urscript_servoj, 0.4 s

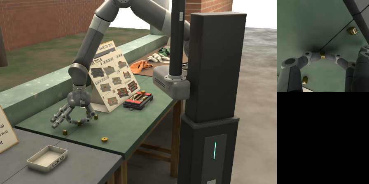R joints -72 50 -1 103 -1 27 -30, 239 528 813, 0 8 -100, 2 100 8, 14, tips 0 -20 158, 30 120 161, 0 18 160, -30 124 158. Torso joints 816. Base. Camera -1080 676 1462, 88 -31 -35, -33 -94 0
servoj([-1.2483, 0.8710, -0.0212, 1.7957, -0.0137, 0.4658, -0.5321])
rq_move(231)
set_thumb([0.000, -0.020, 0.158])
set_index([0.030, 0.120, 0.161])
set_middle([0.000, 0.018, 0.160])
set_ring([-0.030, 0.124, 0.158])
set_torso([0.816])
set_base([0.000, 0.000, 0.0000])

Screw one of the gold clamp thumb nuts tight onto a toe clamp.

servoj([-1.2481, 0.8716, -0.0198, 1.7997, -0.0125, 0.4595, -0.5313])
rq_move(255)
set_thumb([0.000, -0.016, 0.155])
set_index([0.030, 0.118, 0.163])
set_middle([0.000, 0.009, 0.155])
set_ring([-0.030, 0.117, 0.163])
set_base([0.000, 0.000, -0.0001])
